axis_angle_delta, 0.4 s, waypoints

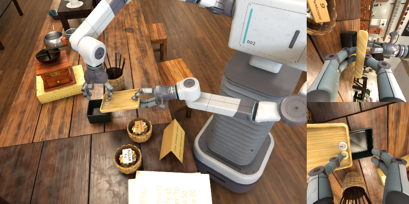R 620 -522 918, 8 -9 -99, 55 -83 12, 68, tips 0 -45 146, 12 40 147, -12 40 147. L 543 -375 917, 58 -79 -22, 13 -18 97, 1, tips 0 8 144, 12 -9 146, -12 -9 146. Camera 1017 95 1592, -54 -43 -72, -59 81 -4

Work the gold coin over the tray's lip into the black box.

right position: 0.3 -0.6 0.8; rotation: -0.92 -0.38 -0.04 0.6; gripper: 5.5; thumb: 0.0 0.6 -0.1; index: 0.0 0.0 0.0; middle: 0.0 0.0 0.0
left position: -0.1 0.1 0.2; rotation: -0.90 -0.44 -0.04 0.9; gripper: 0.0; thumb: 0.0 -1.8 -0.9; index: 0.0 2.1 -1.1; middle: 0.0 2.2 -1.2
